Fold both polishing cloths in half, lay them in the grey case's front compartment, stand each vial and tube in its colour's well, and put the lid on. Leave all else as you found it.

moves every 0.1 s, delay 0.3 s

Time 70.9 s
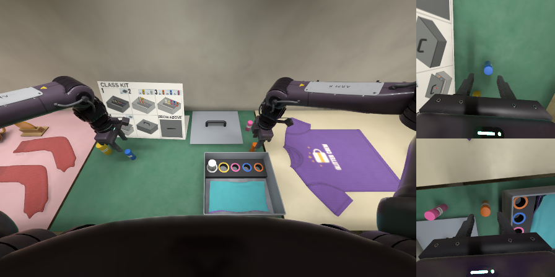C555 R558644343500600500500500400052e601540292 L394638336500600500500500400058e376541269 E500555

L453500508
L458502507
L471508504
L485511502e504511509
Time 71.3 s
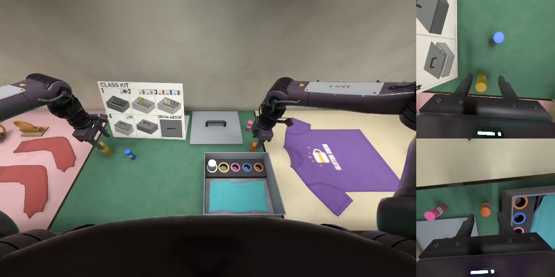C555 R558644343500600500500500400052e601540292 L372639340500600499500499400059e377543271 E500555

L495507500
hold
hold
hold
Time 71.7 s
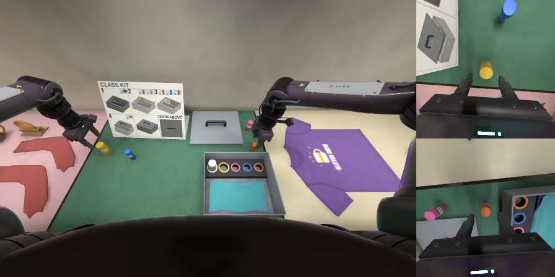C555 R558644342500600500500500400052e602540292 L363642342500600499500499400059e378546273 E500555

hold
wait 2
L503499499
hold
L502498498
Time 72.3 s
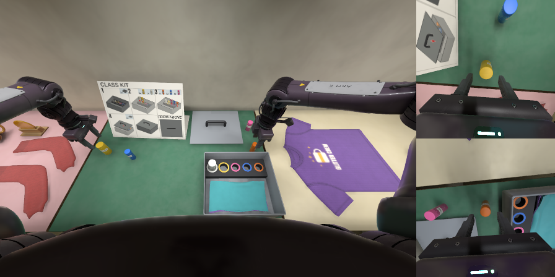C555 R558644342500600500500500400052e601540292 L363642342500600500500500400059e378546273 E500555

L501498498
hold
R501503499 L501502498
R502509500 L502508497
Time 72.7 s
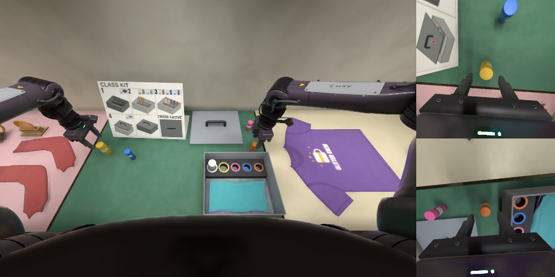C555 R558644342500600500500500400052e601540292 L364642342500600500500500400059e378546273 E500555

R502515500 L503514497
R502519499 L502519498501500500500e501513504
R502520499 L501519498
R501517499e493506506 L501516498
